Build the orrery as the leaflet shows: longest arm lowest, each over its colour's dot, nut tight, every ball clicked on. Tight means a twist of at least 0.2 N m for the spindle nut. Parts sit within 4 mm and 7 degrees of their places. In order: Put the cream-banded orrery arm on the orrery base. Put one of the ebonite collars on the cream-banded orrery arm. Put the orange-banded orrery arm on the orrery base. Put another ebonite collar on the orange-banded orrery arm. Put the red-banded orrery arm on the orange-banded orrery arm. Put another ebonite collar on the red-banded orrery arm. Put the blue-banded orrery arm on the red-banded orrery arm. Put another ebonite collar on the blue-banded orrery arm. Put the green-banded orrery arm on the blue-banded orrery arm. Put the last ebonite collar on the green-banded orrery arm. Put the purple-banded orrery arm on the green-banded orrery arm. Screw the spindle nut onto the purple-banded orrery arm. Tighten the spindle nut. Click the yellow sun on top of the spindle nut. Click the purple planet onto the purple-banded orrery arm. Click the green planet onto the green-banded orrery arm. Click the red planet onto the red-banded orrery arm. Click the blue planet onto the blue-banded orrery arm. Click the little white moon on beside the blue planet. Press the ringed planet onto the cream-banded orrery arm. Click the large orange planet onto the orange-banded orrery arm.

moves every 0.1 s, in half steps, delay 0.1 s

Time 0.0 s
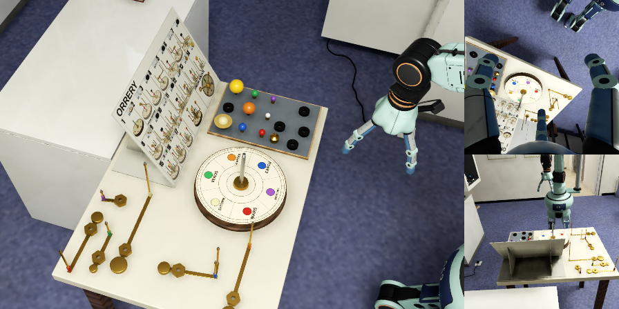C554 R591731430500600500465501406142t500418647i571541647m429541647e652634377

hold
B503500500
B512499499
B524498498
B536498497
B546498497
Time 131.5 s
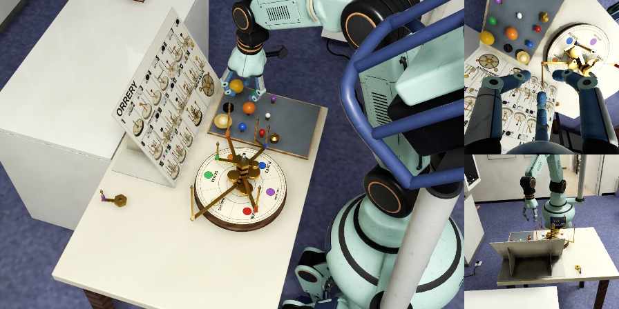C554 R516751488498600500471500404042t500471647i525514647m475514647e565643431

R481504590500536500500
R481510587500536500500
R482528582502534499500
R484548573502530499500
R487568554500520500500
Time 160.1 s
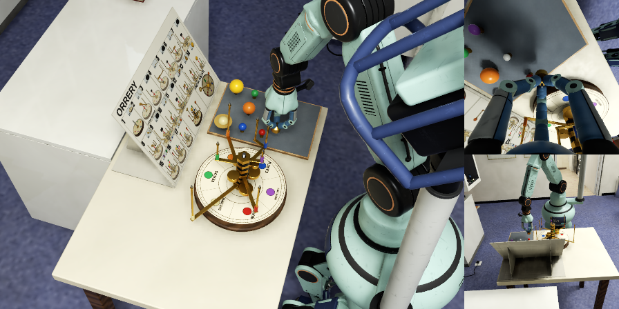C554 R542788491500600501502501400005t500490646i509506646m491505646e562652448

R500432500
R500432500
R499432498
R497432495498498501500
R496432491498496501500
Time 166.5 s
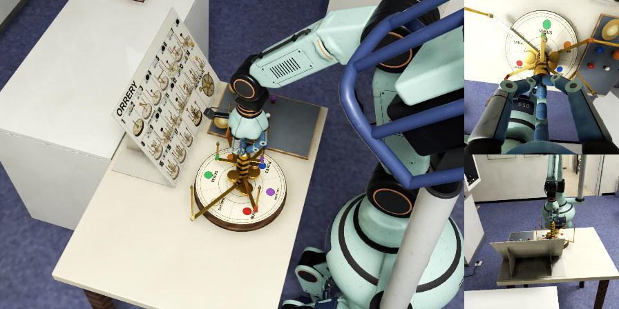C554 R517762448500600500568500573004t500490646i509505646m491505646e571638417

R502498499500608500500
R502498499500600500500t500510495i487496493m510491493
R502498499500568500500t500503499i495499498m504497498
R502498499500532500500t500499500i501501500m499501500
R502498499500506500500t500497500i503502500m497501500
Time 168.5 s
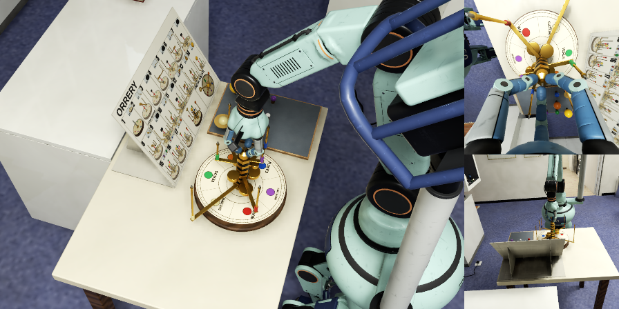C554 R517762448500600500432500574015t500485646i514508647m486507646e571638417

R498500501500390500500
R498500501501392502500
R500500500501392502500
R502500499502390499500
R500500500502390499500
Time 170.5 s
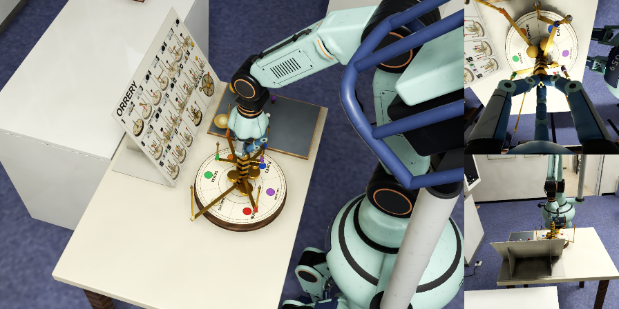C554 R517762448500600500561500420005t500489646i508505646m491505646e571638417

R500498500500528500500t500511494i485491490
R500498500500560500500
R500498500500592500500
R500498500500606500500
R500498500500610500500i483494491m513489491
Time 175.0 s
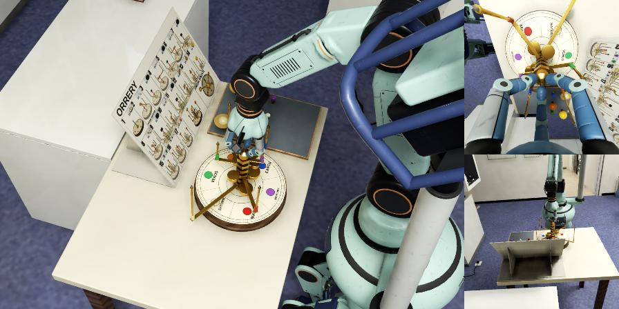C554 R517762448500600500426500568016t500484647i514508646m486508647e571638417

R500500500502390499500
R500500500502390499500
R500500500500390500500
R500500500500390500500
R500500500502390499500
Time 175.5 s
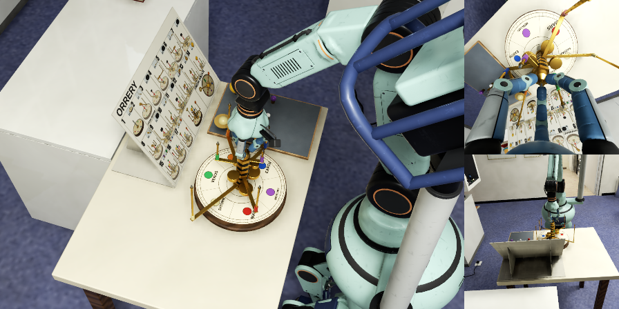C554 R517762448499600500404499472016t500484647i514508646m486508647e571638417

R500500500502392499500
R500500500500390500500
R500500500500390500500
R500500500500392500500
R500500500500392500500
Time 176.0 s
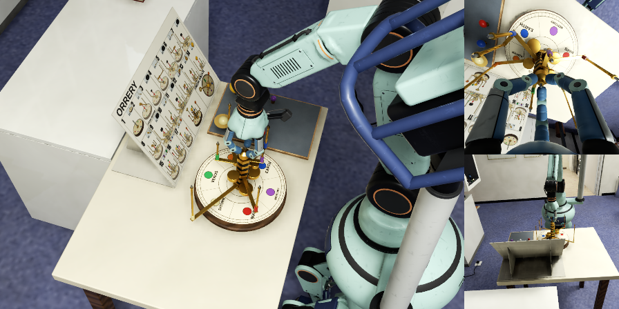C554 R517762448500600500474500403016t500484647i514508646m486508647e571638417

R500500500500390500500
R500500500503398500500t500505500i496497500m504497500
R500500500501426502500
R500500500500458500500t500505500i496497500m505497500
R500500500500482500500t500501500i495498500m505497500
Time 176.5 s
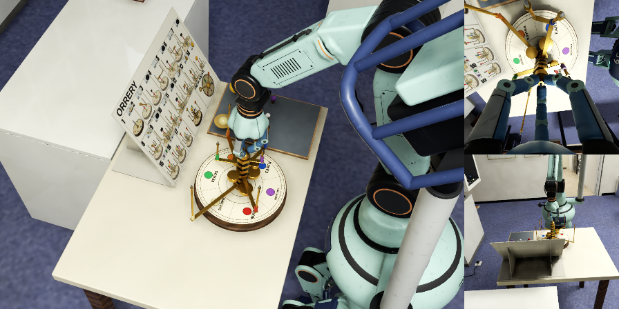C554 R517762448499600500555501417009t500487647i511506647m489506647e571638417

Ri495498500m501500500
R500500500500500500500t500505498i496497497m505497497
Rt500510495i490494493m511494493
R498502501500502500500t500511494i489493492m513493492
R500500500500512500500t500510495
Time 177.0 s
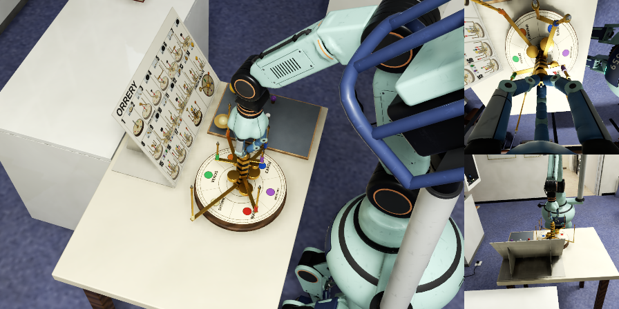C554 R517762448500600500559500419005t500489647i509505647m491505647e571638417

R500500500500526500500i488492492m512492492
R500500500500560500500
R500500500500592500500t500510495
R500500500500606500500i487494492m512491492
R500500500500610500500t500512494i485494491m513489491
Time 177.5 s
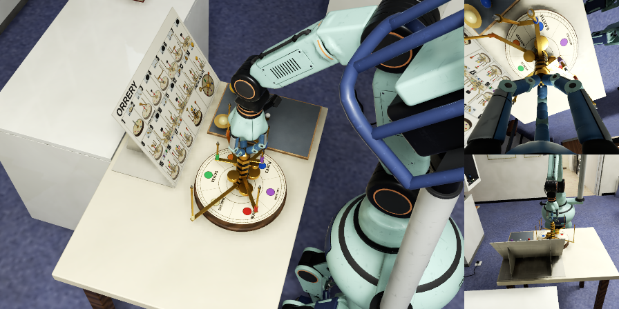C554 R517762448500600501511501401005t500489647i510503646m492506646e571638417

R501500502500610500500t500513493i483493490m514488490
R501500502498610501500
R500500500498610501500
R500500500499610498500i483493490m514487490
R500500500499610498500
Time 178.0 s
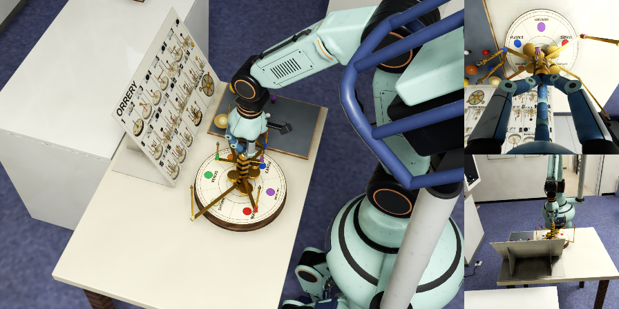C554 R517762448499600501420500439004t500489646i509504646m492506646e571638417

R500498500500610500500
R503498500500610500500
R503500500498610501500i482494489m513487489
R502500499498608501500
R502498499500610500500
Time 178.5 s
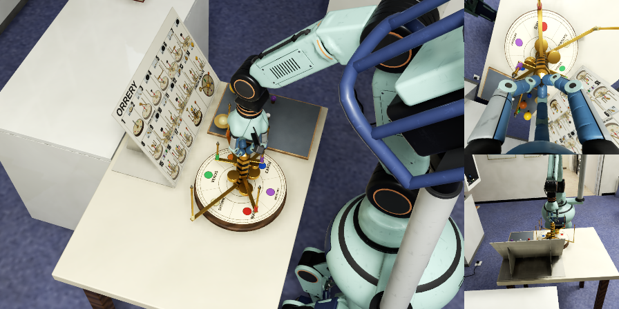C554 R517763448499600500407499536004t500490646i509504646m492506646e570638417

R502498499500610500500
R500498500500610500500
R502498499498612501500
R502498499498608501500m513486490
R502498499500608500500
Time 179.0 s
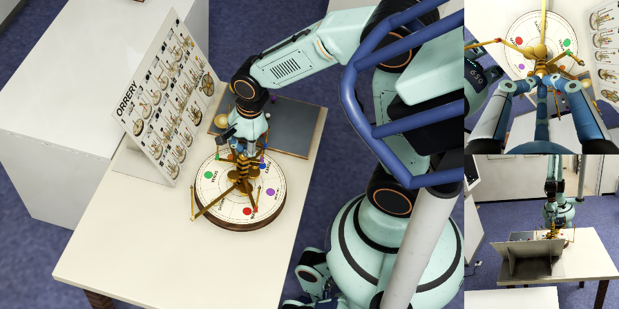C554 R517763448499600500483499599004t500490646i509504646m492506646e571638417

R502498499500608500500
R502498499498612501500
R502498499498610501500
R502498499500608500500
R500498500499610498500
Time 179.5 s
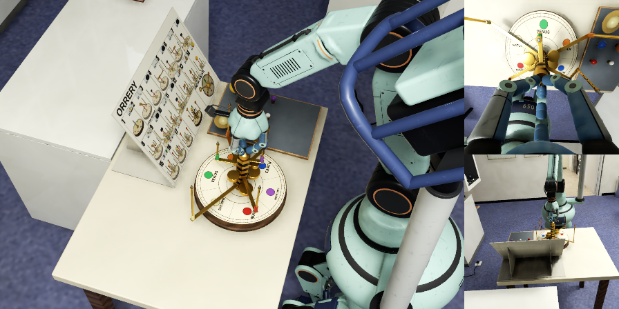C554 R517763448499600500575500566004t500489646i509504646m491505646e571638417

R500498500500610500500
R500498500500602500500t500509495i486496492m510490493
R500498500500570500500t500503499i495499498m504497498
R500498500500532500500t500499500i501501500m499501500
R499498498500506500500t500497500i503502500m498502500
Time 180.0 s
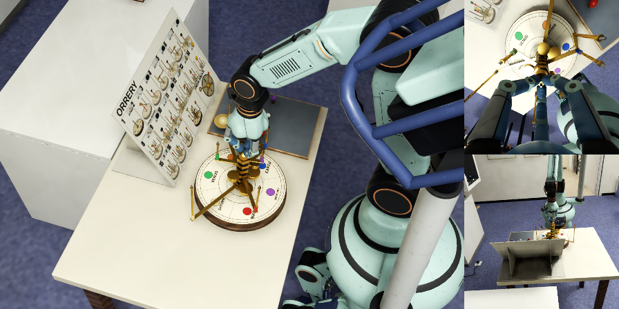C554 R517763448500600500599500489006t500488647i509505646m491506647e570638417

R500500500500486500500t500496500i503502500m497501500
R500502500500446500500
R500502500500410500500t500499500i502501500m498501500
R500500500500394500500
R500500500500392500500i501501500m499501500
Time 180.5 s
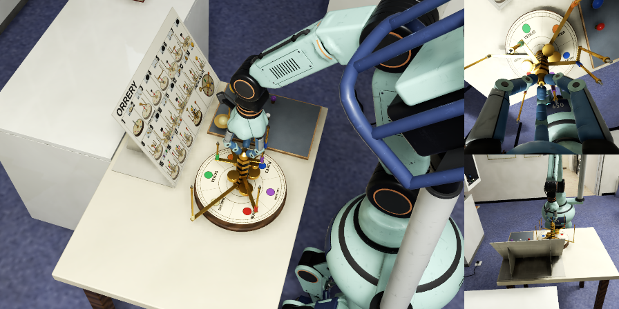C554 R517763448500600500594500534014t500485647i513507647m487507647e570638417

R500500500500390500500t500499500
R500500500500390500500m499500500
R500500500501392502500
R500500500501390502500
R500500500500390500500
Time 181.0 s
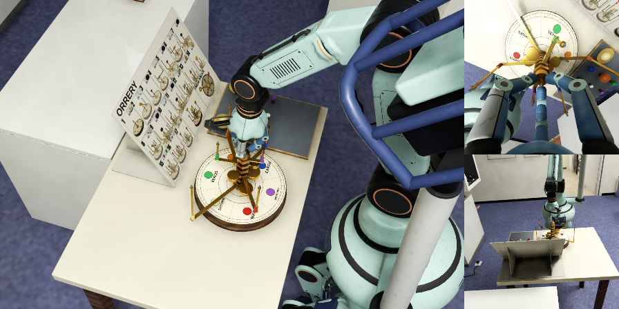C554 R517763448499600501519499598015t500484647i514508647m486508647e570638417

R500500500499392498500
R500500500500392500500
R500500500500390500500
R500500500502392499500
R500500500502392499500
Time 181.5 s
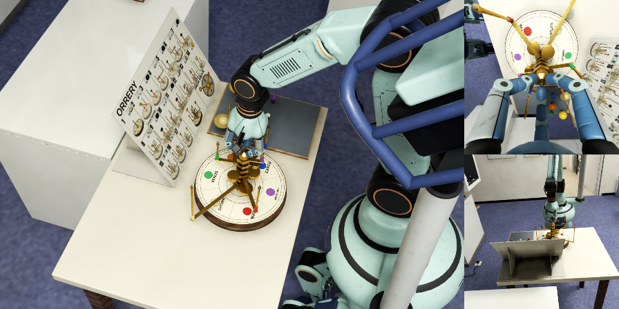C554 R517763448500600500426500568016t500484647i514508647m486508647e570638417

R500500500500390500500
R500500500500390500500
R500500500500390500500
R500500500500390500500
R500500500500390500500
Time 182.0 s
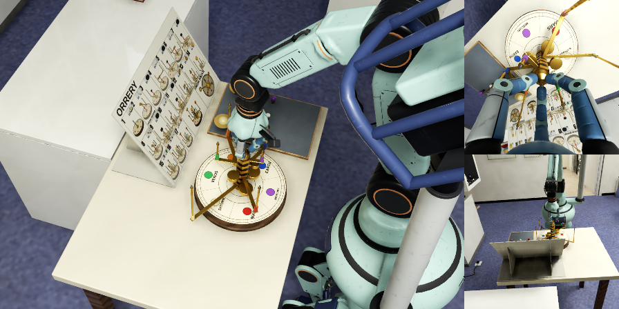C554 R517763448500600500404500472016t500484647i514508647m486508647e570638417

R500500500500390500500
R500500500500390500500
R500500500501392502500
R500500500501390502500
R500500500502392499500
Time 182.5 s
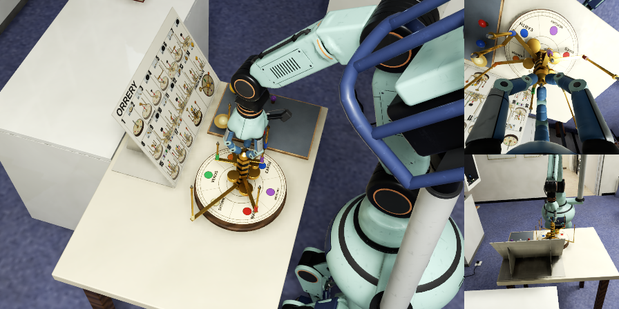C554 R517763448499600500474500403016t500484647i514508647m486508647e570638417

R500500500502390499500
R500500500500396500500t500505500i496498500m505498500
R500500500500424500500
R500500500500458500500t500506500i495498500m505497500
R500500500500482500500i495497500m505497500
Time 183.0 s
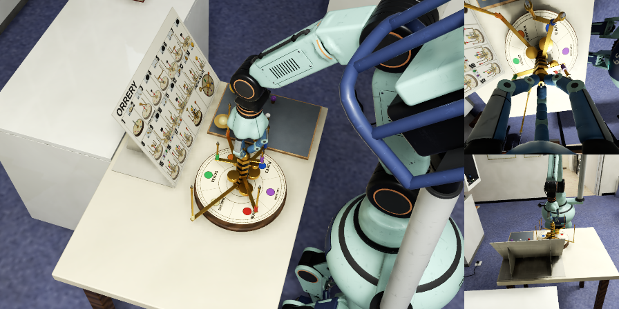C554 R517763448500600500556500417008t500488647i511506647m490506647e570638417

Rt500502499i499499499m502499499
Rt500506496i493496495m508495495
Rt500511493i487492491m514492490
R500500500500502500500t500514492i484490489m517490488
R500500500501512502500t500513493
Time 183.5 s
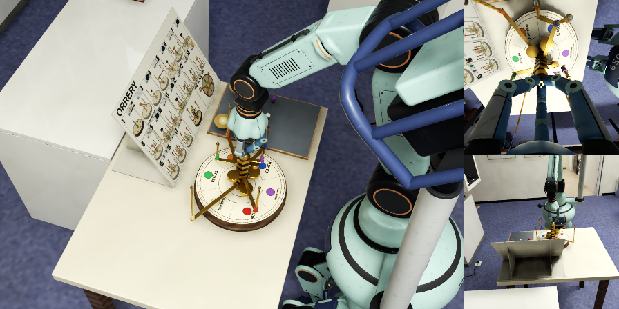C554 R517763448500600500560500420005t500489646i509505646m491505647e570638417

R500500500501528502500
R500498500500560500500i484491490m516491490
R500498500499592498500i484492490m515490490
R501500502500606500500
R501500502500608500500
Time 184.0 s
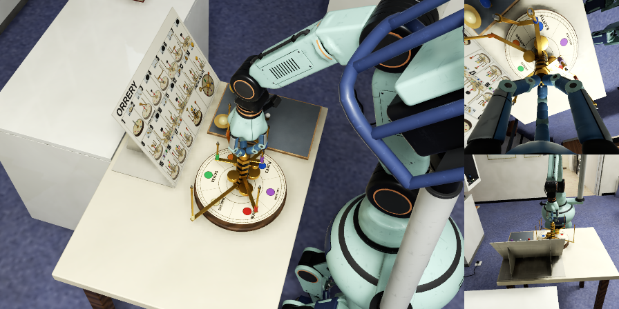C554 R517763448500600500510500401004t500489646i510504646m493506646e570638417

R503498500500608500500
R503498500500610500500
R502500499498610501500i484493490m514488490
R502498499498610501500
R503498500499610498500
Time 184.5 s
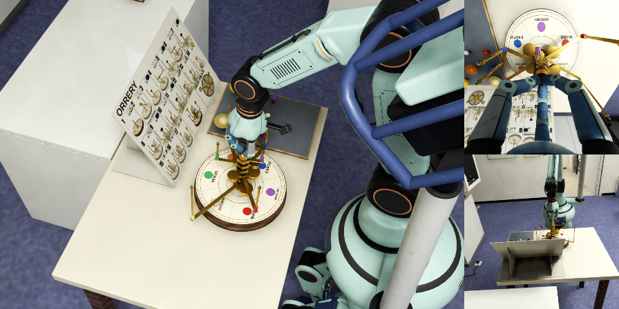C554 R517763448499600501421500439004t500489646i509504646m492507646e570638417

R502498499499612498500i483493490m513487489
R502498499500610500500
R502498499500608500500
R502498499498610501500
R500498500498610501500
